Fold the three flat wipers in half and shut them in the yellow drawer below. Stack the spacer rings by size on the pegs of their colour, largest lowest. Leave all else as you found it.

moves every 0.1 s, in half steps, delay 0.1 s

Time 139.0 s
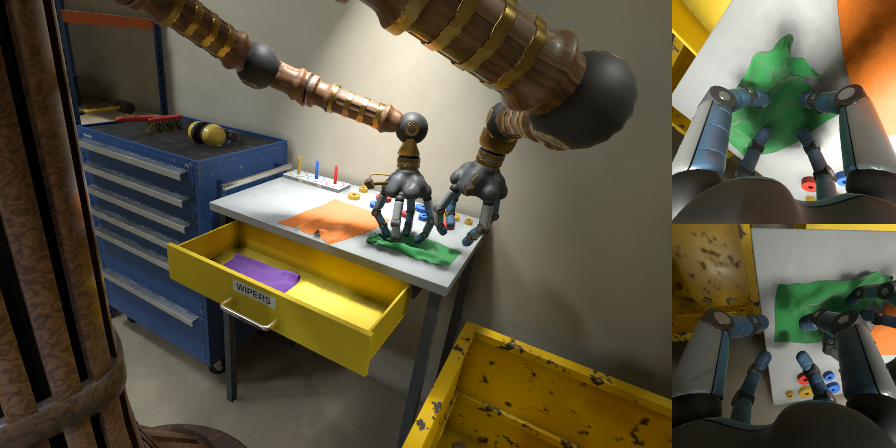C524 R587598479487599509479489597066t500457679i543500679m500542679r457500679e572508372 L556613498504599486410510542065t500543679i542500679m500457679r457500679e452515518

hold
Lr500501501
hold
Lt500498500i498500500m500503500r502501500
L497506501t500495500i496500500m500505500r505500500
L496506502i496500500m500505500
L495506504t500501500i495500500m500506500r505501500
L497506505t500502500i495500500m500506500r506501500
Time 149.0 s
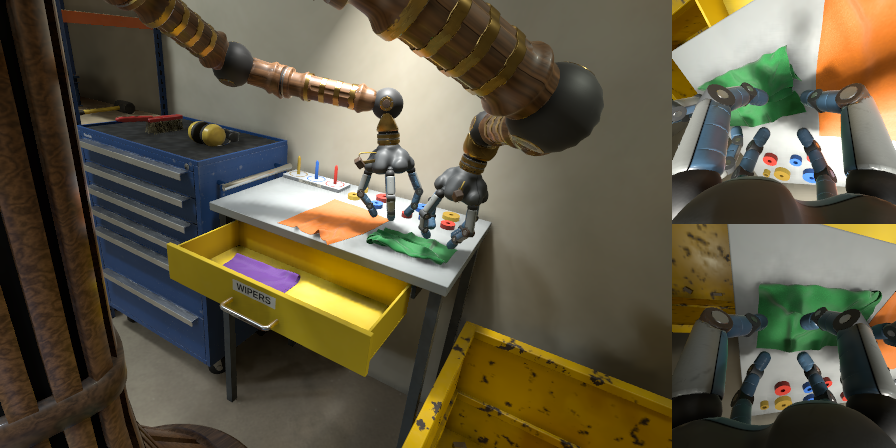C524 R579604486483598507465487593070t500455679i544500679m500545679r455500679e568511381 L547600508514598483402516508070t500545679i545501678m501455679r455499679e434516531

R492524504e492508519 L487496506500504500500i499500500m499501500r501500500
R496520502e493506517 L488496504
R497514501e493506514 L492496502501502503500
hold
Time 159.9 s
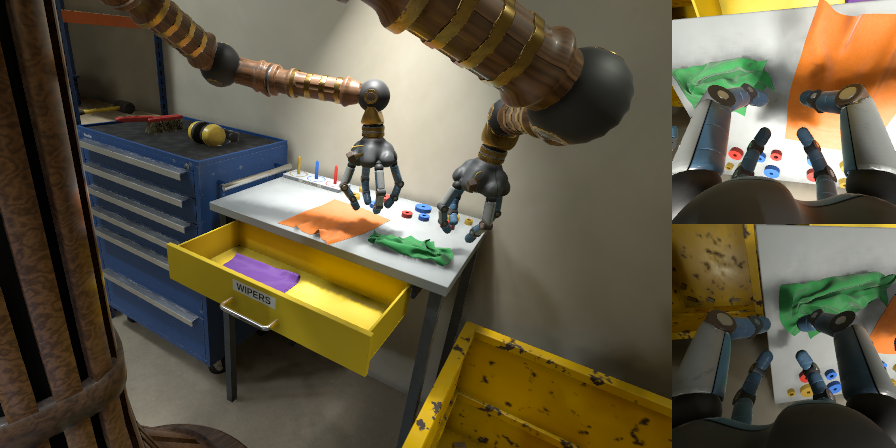C524 R589597478488599506481491598060t500460679i540499679m501540678r460501679e572507375 L533597511509599492403507478068t500544679i544500678m500456679r456500679e425517535

R518490469493526493500m499500501 L467490502504472508500e491498503
R520490470494526494500 L467490502503472507500e492498504
R520490470496526492500 L467490502503472507500
R521490468494526491500m500499500 L466492504504470508500
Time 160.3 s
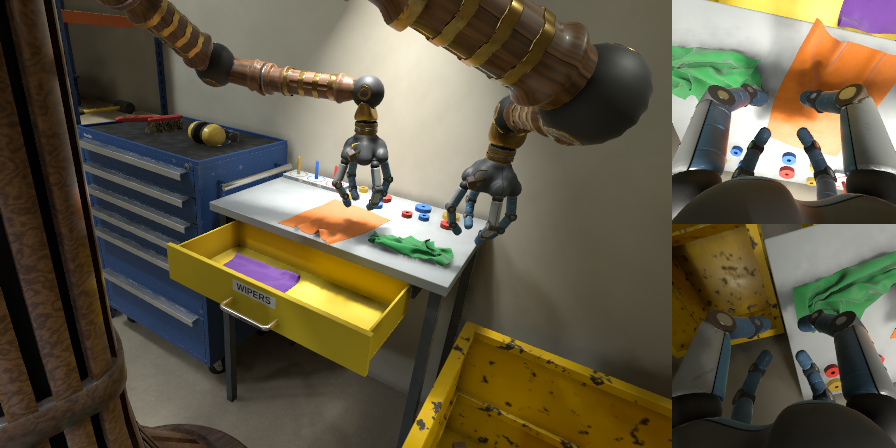C524 R594595472494600504502496600061t500460679i540500679m500540679r460500679e573506369 L527595511505600497410503457068t500544679i544500678m500456679r456500679e421518536

R518490469494526494500 L469490504504472508500
R514492475496522495500e504492498 L473492501503478507500
R509494482496516495500 L480494501502484504500
hold
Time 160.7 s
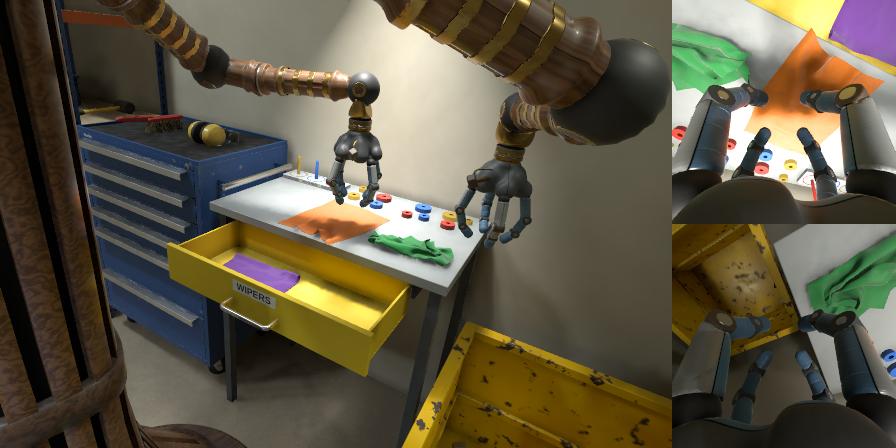C524 R599593465500600501519499598060t500460679i540500679m500540679r460500679e573504365 L521593512501600500419501441068t500544679i544500678m500456679r456500679e418519537

R499498497 L494500501
hold
hold
Rm500501500
R496496499500500500500t500490503i515500504m500510503r486500504
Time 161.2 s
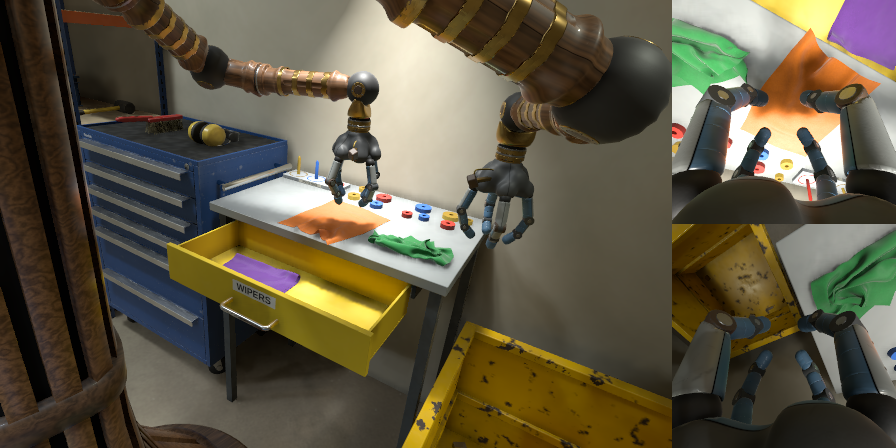C524 R600593465500600500521500598060t500460679i540500679m500540679r460500679e574504364 L520593512501600500420501439068t500544679i544500678m500456679r456500679e418520537

Rt500471506i548500506m500532506r452500506
Rt500450504i580500494m500554503r420500494
R497498501t500443497i584500477m500557497r416500477
Rt500463494i556500475m500539493r443500475
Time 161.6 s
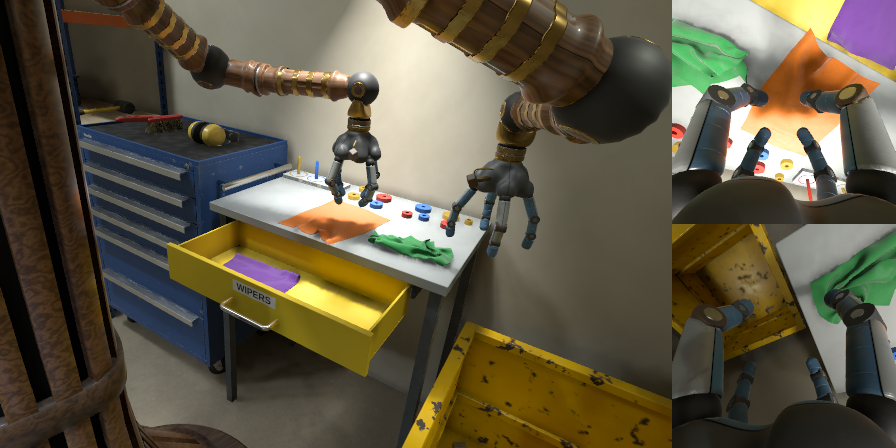C524 R599593465500600500521500598142t500419685i602500682m500581685r398500682e574504364 L520593512501600500420501440068t500544679i544500678m500456679r456500679e418520537

Rt500481495i527500482
Rt500492498i512500490r488500491
Ri506500495
Rm500501500
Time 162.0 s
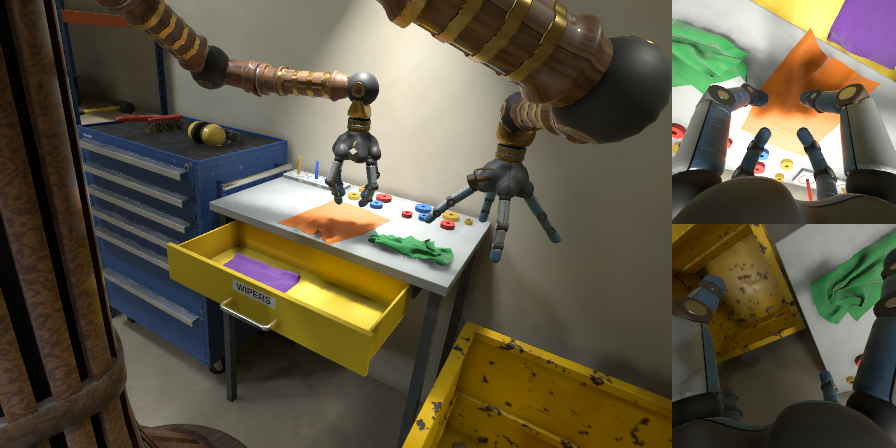C524 R599593465500600500521500598196t500389679i644500659m500609679r355500659e574504364 L520593512501600500420501440068t500544679i544500678m500456679r456500679e418520537

Rt500502500 Lt500503501i505500502m500497501r495500502
Lt500519505i526500506m500481505r477500504
Rr498500498 Lt500537505i561500502m500459505r442500502
Lt500550501i584500484m500450500r421500488
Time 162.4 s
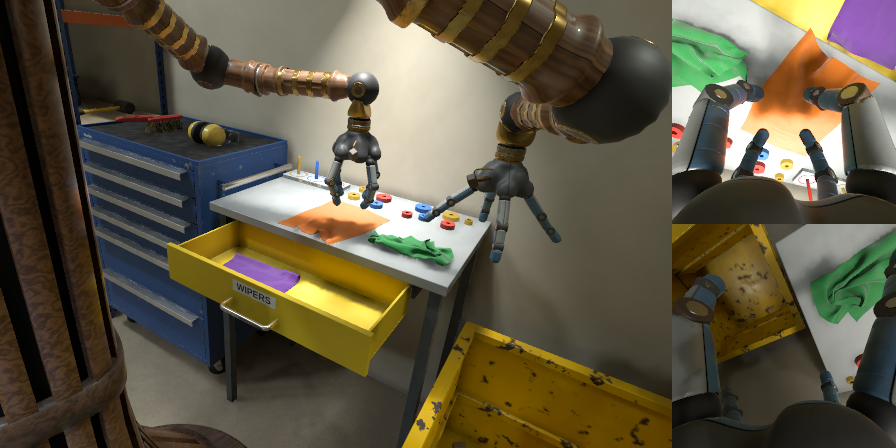C524 R599593465500600500521500598196t500390679i646500657m500610679r355500659e574504364 L520593512501600500420501440092t500556683i560500683m500445682r442500683e418520537

Lt500544496m500453495r432500480
Lt500527495
Lt500513496i516500489r483500489
Li512500491r488500491
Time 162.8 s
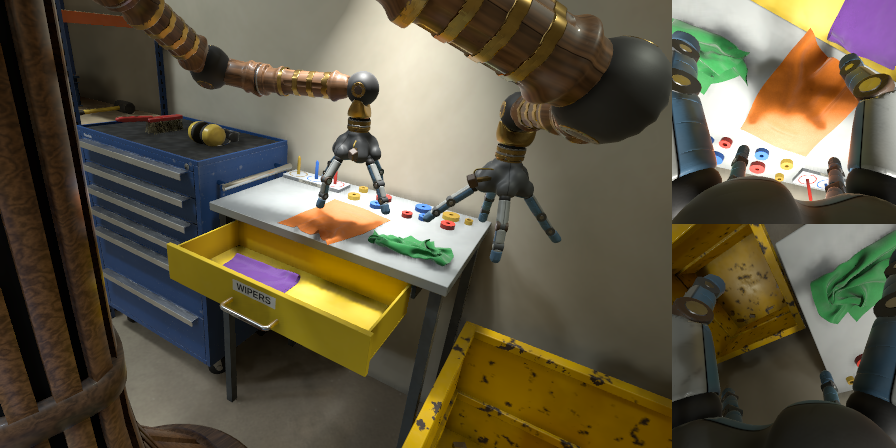C524 R599593465500600500521500598196t500391679i646500657m500610679r356500659e574504364 L520593512501600500420501440195t500607680i634500667m500392680r365500666e418520537

Lt500502499i509500493r490500493
Rt500503500m500497500r498500498 Lt500493500i506500495m500503500
R494500501t500508500m500491500 Lt500487500m500508500
R492500504499500502500t500512500m500488500 Lt500488500m500511500
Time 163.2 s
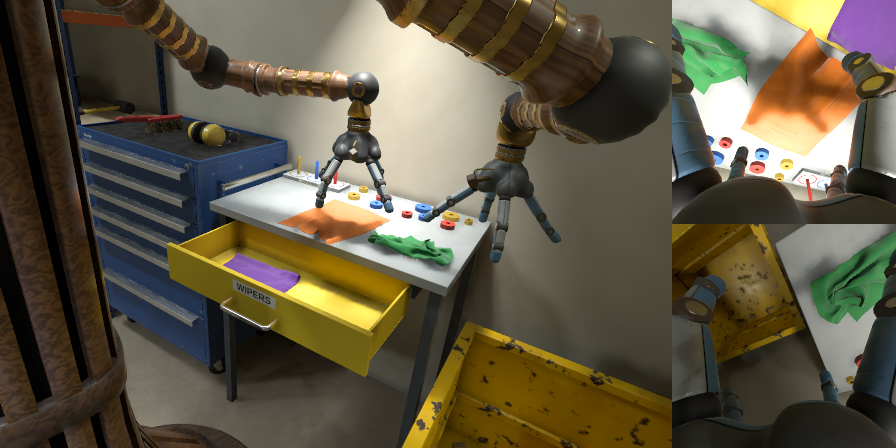C524 R599593465500600500521500598195t500393679i646500657m500607679r356500660e574504364 L520593512501600500420501440193t500605679i645500658m500393679r354500658e418520537

R489502510501500503500t500510500m500489500 Lt500491500m500510500
R487504513t500507500m500489500 Lt500494500m500510499
R485506512501500503500t500505500m500489500 Lt500496500m500510500
R485504512501500503500t500505500m500489500 Lt500496500m500510500
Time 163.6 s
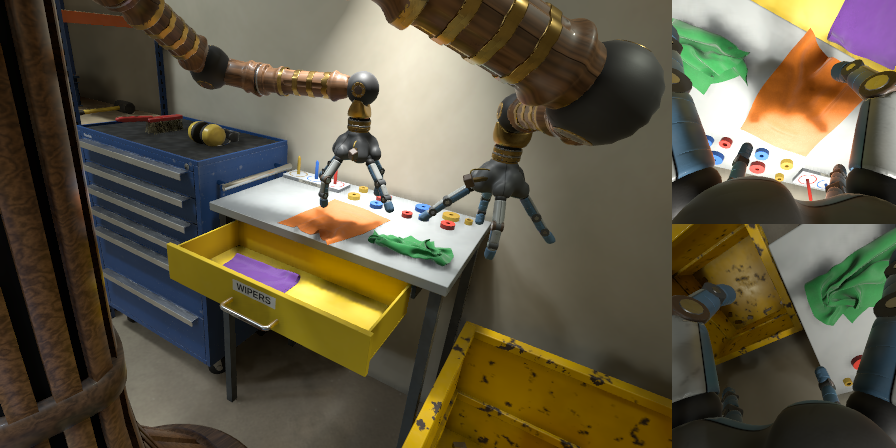C524 R597594467498600500521500598167t500405679i646500657m500592679r357500660e573505366 L520593512501600500420501440166t500593679i646500658m500407679r355500659e418520537

R485504512501500503500t500506500m500489500 Lt500494500m500511500
R485504512501500503500t500507500m500489500 Lt500493500m500511500
R485504512t500508500m500488500 Lt500492500m500511500
R487504513501500503500t500508500m500488500 Lt500493500m500511500
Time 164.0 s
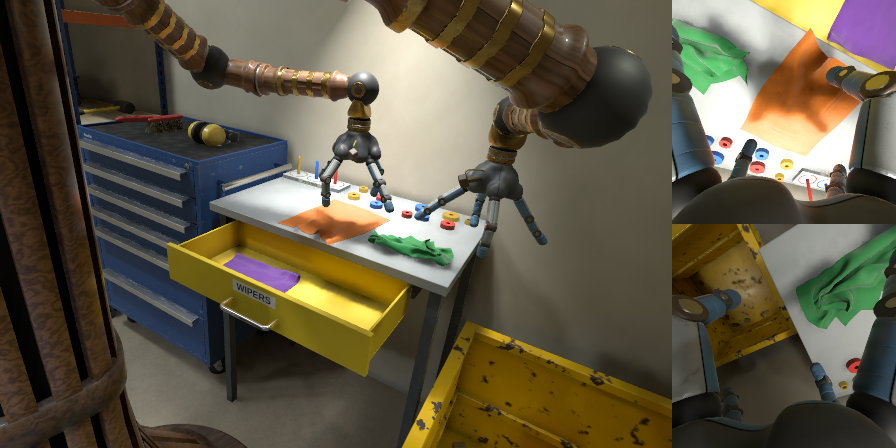C524 R595596470496600500521500598145t500414679i646500657m500578679r357500660e572506369 L520593512501600500420501440146t500585679i646500658m500420679r355500659e418520537

R487504513t500508500m500488500 Lt500493500m500511500
R485506512501500503500t500508500m500488500 Lt500493500m500512500
R485506512t500508500m500488500 Lt500492500m500512500
R485504512502498501500t500508500m500488500 Lt500492500m500512500
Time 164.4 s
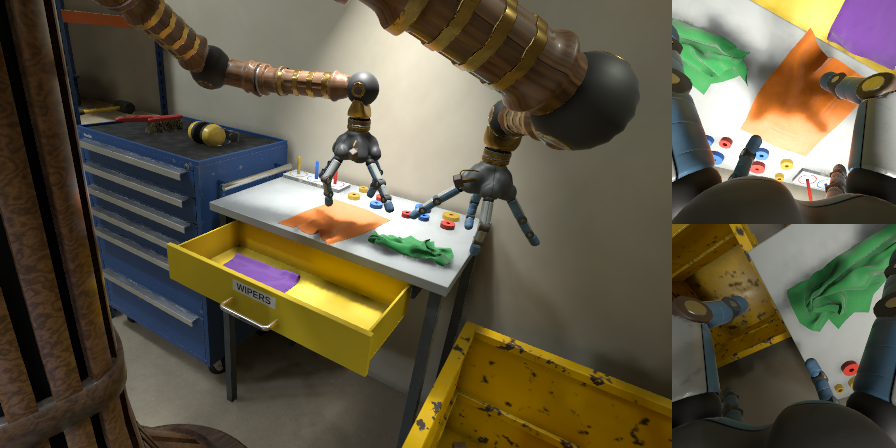C524 R592598472494600501521501598120t500424679i646500657m500564679r357500660e572508371 L520593512501600500420501440123t500576679i646500658m500434679r355500659e418520537

R485504512502498504500t500510500m500488500 Lt500491500m500512500
R485506512t500511500m500488500e497500522 Lt500489500m500513500
R487506513t500512500m500487500 Lt500488500m500513500
R487504513501500503500t500513500m500487500 Lt500488500m500513500
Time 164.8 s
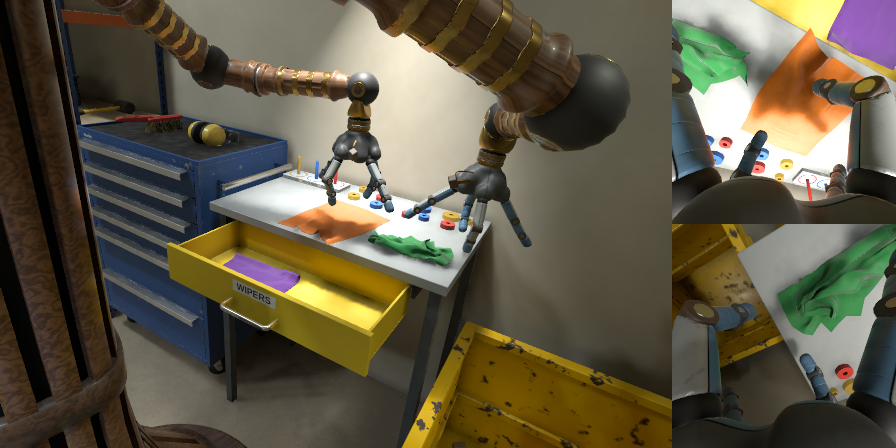C524 R589599475492600501520500598093t500437679i646500657m500549679r357500660e571508374 L520593512501600500420501440095t500564679i646500658m500449679r355500659e418520537

R485504512t500513500m500487500 Lt500487500m500513500
R485504512501500503500t500513499m500488499 Lt500487500m500513500
R485504512t500513499m500494499 Lt500487500m500506500
R488504511501500503500t500513500m500495500 Lt500487499m500506499
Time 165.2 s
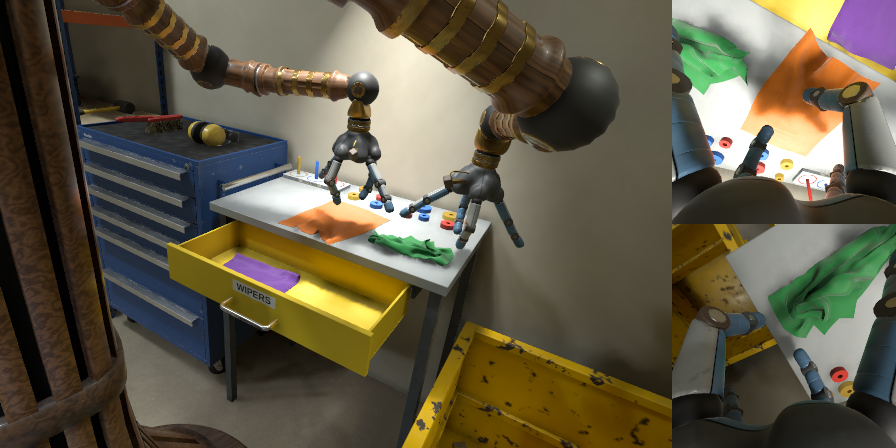C524 R587601478489599502520501598061t500453679i646500657m500534679r357500660e570509377 L520593512501600500420501440063t500547679i646500658m500464680r355500659e418520537

R488504511t500512500 Lt500487499
R485504512502500501500t500501499m500496499 Lt500497499i500500501m500508498
R485506512501500503500t500508496i495500504m500485494r500500499 Lt500493496i495500504m500517493r502500502
R485506512501500503500t500504500i500501500m501500500r497500497 Lt500497500i501500500m500499500r499500499
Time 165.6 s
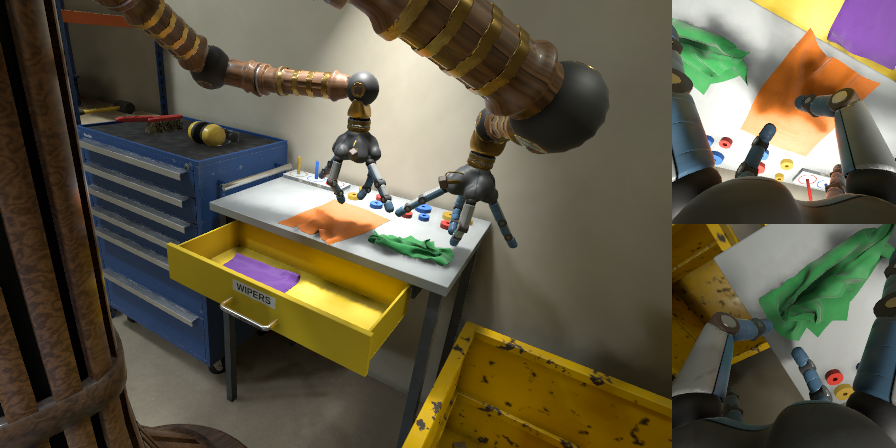C524 R584602481488599502520500598046t500464678i646500658m500530678r357500660e569511379 L520593512501600500420501440045t500535678i646500658m500471678r355500659e418520537

R489504510t500506499i498500502m500494498r498500498 Lt500496499i499500501m500503498r500500499
R491500506502500501500t500509496i493500505m500488494r501500500 Lt500504503i503500498m500491504r498500498
R493498503t500500501i501500499m500505502r495500496 Lt500503501m500496502
Rt500497503r495500496 Lt500496499i497500502m500505498r502500502
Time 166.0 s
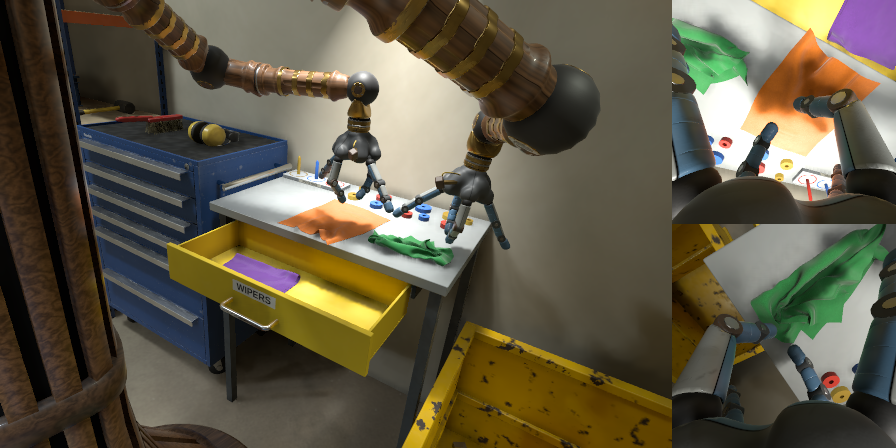C524 R582603483486599503520500598025t500474675i640500662m500518674r362500664e568512381 L520593512501600500420501440042t500533678i646500658m500472677r355500658e418520537

Rm500512505r491500492 Lt500499501i500499500m500498501r499500500
R498498499r496500496 Lt500499500i500500499m500501500r500501500
Rr498500498 Lt500501501i502500498m500495502r499500499
hold
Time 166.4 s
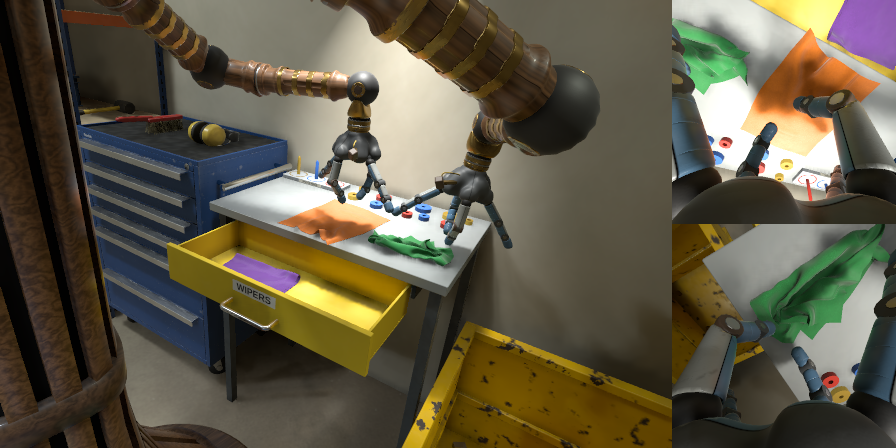C524 R582603483486599503520500598041t500469679i645500658m500530679r355500658e568512381 L520593512501600500420501440041t500532678i645500658m500472678r355500659e418520537

Lm500497501r497500497
L498498499
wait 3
R499504497500498500500
R502510497500496500500
